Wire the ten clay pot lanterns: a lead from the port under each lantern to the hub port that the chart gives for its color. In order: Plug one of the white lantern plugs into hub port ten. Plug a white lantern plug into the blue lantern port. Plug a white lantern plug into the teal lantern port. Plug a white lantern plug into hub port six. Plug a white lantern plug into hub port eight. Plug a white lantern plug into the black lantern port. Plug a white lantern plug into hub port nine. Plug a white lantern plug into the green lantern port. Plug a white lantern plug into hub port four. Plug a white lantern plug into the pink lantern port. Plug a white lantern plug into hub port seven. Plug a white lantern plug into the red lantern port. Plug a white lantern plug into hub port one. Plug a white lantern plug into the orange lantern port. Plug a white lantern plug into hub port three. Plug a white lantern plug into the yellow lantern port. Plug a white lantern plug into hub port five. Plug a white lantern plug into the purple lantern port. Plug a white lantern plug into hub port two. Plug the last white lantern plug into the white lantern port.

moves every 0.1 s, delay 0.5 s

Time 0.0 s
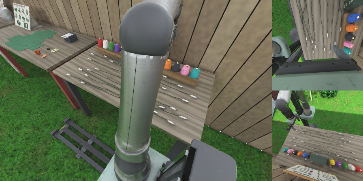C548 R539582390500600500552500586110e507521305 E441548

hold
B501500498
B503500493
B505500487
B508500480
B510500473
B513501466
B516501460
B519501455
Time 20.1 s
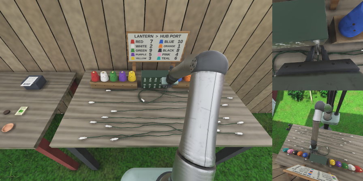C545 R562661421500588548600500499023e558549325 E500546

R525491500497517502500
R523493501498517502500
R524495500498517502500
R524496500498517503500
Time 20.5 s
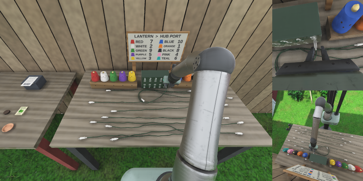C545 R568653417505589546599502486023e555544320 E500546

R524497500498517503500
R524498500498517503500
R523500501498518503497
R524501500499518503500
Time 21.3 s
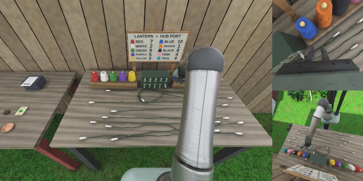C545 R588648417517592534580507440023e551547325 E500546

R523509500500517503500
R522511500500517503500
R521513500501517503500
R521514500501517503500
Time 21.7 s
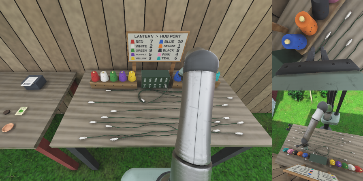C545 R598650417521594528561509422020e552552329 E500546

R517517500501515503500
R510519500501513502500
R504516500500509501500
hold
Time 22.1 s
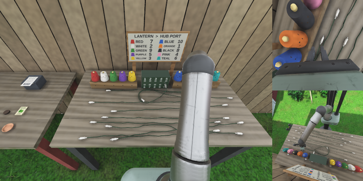C545 R609655416523595521535512407020e555559333 E500546

R500501500
hold
hold
R500509500
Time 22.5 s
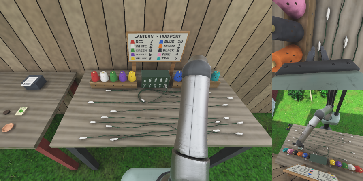C545 R614662416523596517516514402020e557566337 E500546

R500518500
R501521501
R501517500
R500509500
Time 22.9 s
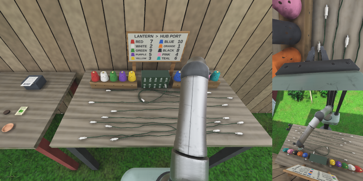C545 R614662416524596517515514402020e557566337 E500546

hold
hold
R500501500501500501481
hold
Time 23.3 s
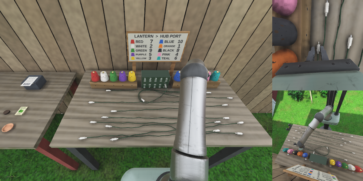C545 R614669417524596517515514402020e558571339 E500546

R500501500500500500500
hold
R500494498
R500484495500499500500
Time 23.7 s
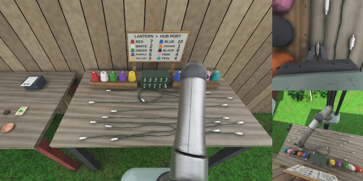C545 R614671417524596517515514402018e558571339 E500546

R500481495
hold
R500498500
R500500500
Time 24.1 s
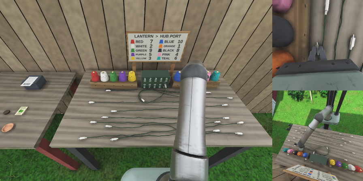C545 R614671416523596518515514402012e558570339 E500546

hold
R497494499500496500500
R493484497501490500500
R490479497502485501500
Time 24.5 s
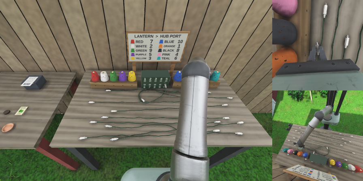C545 R614665415523596518516514402012e558566337 E500546

R489483498502483502500
R488488500502482502500
R487490500502482501500
R487491500502482501500
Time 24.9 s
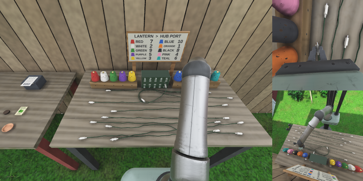C545 R612662414522595520523515404012e558563335 E500546

R487493500502482502500
R488495500501482502500
R488496500501482502500
R488497500501483502500
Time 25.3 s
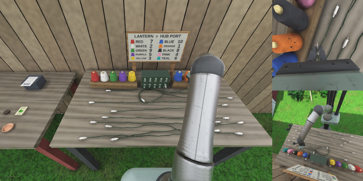C545 R607656414514595528548518414012e562555329 E500546

R488498499501483502500
R488500500501482503500
R488501500501482503500
R489502500501482502500
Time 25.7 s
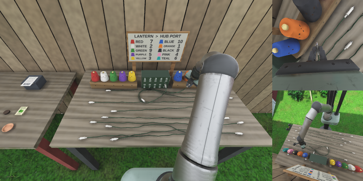C545 R601653414502594533571522433012e568552324 E500546

R488503500501482502500
R489505500501482503500
R489507500501482503500
R489509501500483502500
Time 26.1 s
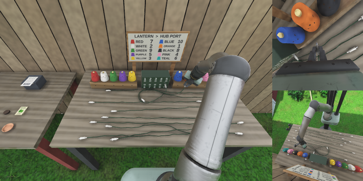C545 R596653414489594533586525455012e574553322 E500546

R490513504500483502500
R493515507500485502500
R497517508500490502500
R499514507500494501500
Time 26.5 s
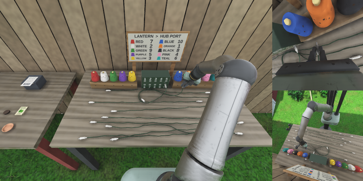C545 R591656414477593530594529480012e580556321 E500546

R500507504
hold
hold
hold
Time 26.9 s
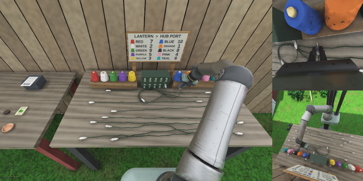C545 R588662417470592524595532499012e584565325 E500546

hold
R501499503501501500500
R501499506502501499500
R500500507
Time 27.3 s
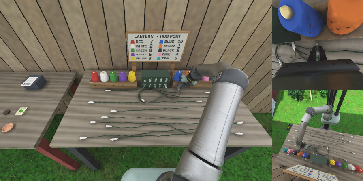C545 R588663418470592524595531500012e584567327 E500546

R500500507501500500500
R500500507
R500500508
R500500510
R500500511
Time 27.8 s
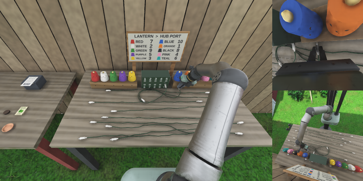C545 R588663420471592526595531499012e584567327 E500546

R500500511
hold
R500499504
R500499501
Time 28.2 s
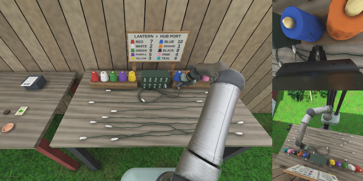C545 R589663422470592525595531500012e584570329 E500546

R500499499
R500499498
hold
hold
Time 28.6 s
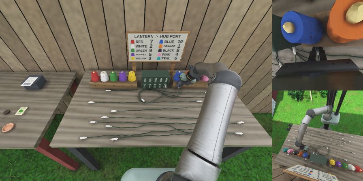C545 R588663422470592525595531500012e583570330 E500546

R500499498500500500510
hold
hold
hold
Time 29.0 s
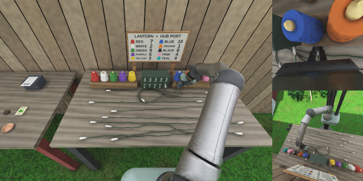C545 R588663422470592527595531500012e583569328 E500546

R502495497
R506485492
R516478489500504499500
R530478488501510498500
R539481488502515497500
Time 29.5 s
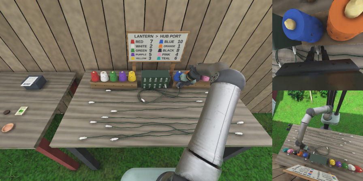C545 R588663422470592527595531500022e584569328 E500546

R542485490502517496500
R543489491502518496500
R543493491502518495500
R544495491502518495500
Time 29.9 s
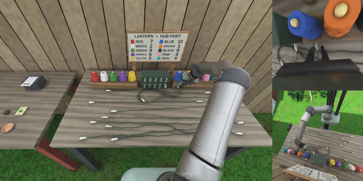C545 R596655418474592530595529493022e585562323 E500546

R543496491501518495500
R544498491501518495500
R544499491501518495500
R544500491500518495500
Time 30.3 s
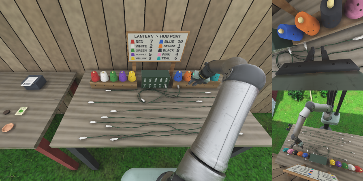C545 R612650414487592537592525471022e585556318 E500546

R543500491500518495500
R543501491500517494500
R544502491499517494500
R543504491499518495500
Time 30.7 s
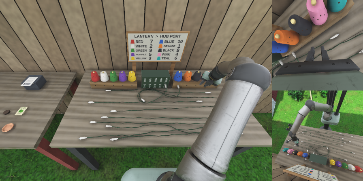C545 R632648409504592540583519447022e585556317 E500546

R542505492499518495500
R542508491498518495500
R541511491498518495500
R540514492498518494500
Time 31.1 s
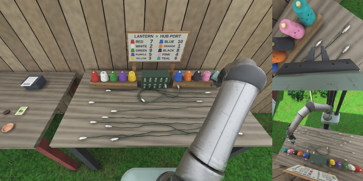C545 R654649405524591535565512425022e585560321 E500546

R538516492497518495500
R530519494497516496500
R518521496498514496500
R508517498499509497500
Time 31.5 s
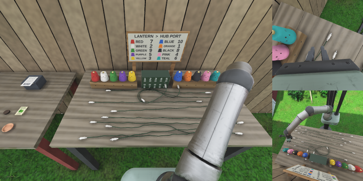C545 R672652401538589524542507410022e587571327 E500546

R502508500
R501501499500501499500
R500500500
hold
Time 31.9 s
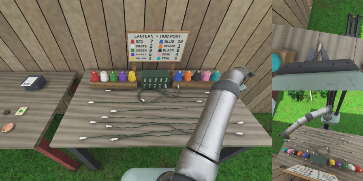C545 R684659398547588511521501402022e592589332 E500546

hold
R498510500500504500500
R496519499500507500500
R496522499499505500500
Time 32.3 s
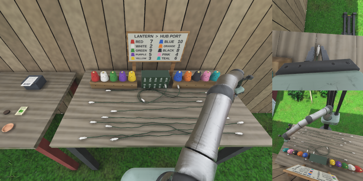C545 R685662397550587508515500401022e592592333 E500546

R499516499500502500500
R500510500
hold
hold
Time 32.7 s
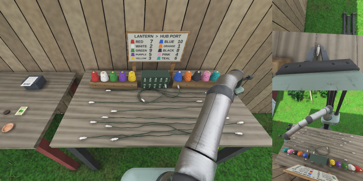C545 R685665398550587506511500401022e591595334 E500546

R500500500500500500478
hold
hold
hold
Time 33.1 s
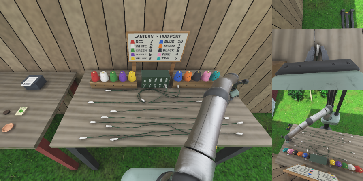C545 R684671397550587504508500400022e591598335 E500546

R500498500
R500488500
R499477501499498500500
R495473503499492500500
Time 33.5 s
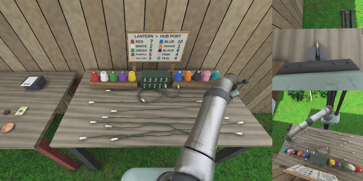C545 R684671397550587504508500400012e591598335 E500546

R492476505498486500500
R490480506497482500500
R489486507497481500500
R490489507498482499500
R490491507498482499500
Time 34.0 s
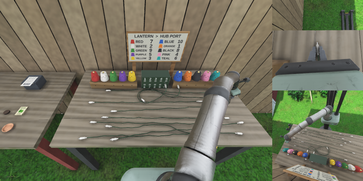C545 R683663398550587506514499401012e590592334 E500546

R490493507498481499500
R490494507498481499500
R489495507498482499500
R489497507498482498500
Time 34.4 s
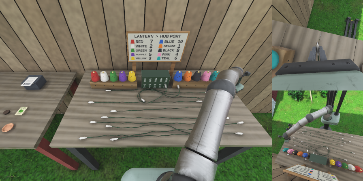C545 R679657401548587515537495407012e588581332 E500546

R490498506498481498500
R490499506498481499500
R490499507499482498500
R490502507499481498500
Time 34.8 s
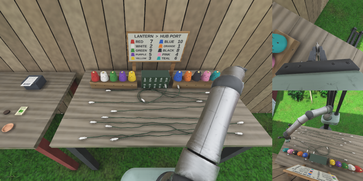C545 R674654404543586526564491424012e589574328 E500546

R490503507499481498500
R491504506499482498500
R490505506499482498500
R491507507500481498500
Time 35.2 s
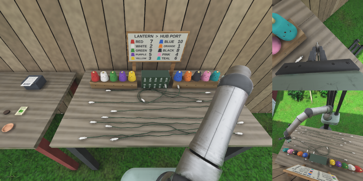C545 R670653407538586534581488443012e591570324 E500546

R492511508500481498500
R493514509500482498500
R495517511500487498500
R498517510500492499500
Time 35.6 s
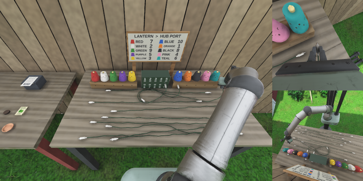C545 R665655410529586543594483471012e596570320 E500546

R499511507500496499500
hold
hold
hold
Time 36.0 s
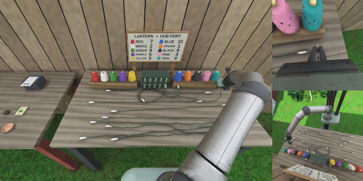C545 R663660413520585549598480494012e602576318 E500546

hold
hold
R500500506
R500500511500499500500
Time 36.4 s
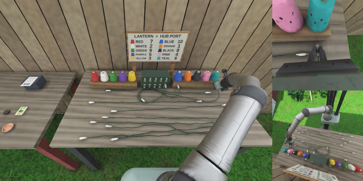C545 R662663416519585550598479500012e603579318 E500546

R500501511
R500499509
R500500508
R500500508
R500500509
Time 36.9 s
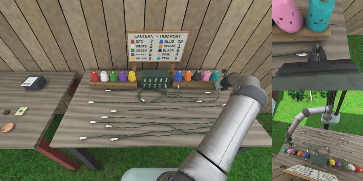C545 R662663418518585550598479500012e603581320 E500546

R500500511
R500500511
hold
R500500504
